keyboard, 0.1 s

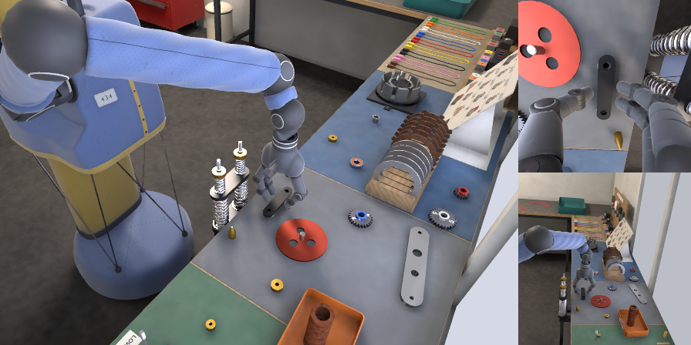R 80 747 713, 0 100 0, -82 0 57, 38, tips 0 -31 177, 15 29 178, -15 30 178. Base. Camera 782, 2 68 73, 100 -3 0

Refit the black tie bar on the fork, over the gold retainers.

> f3 x1
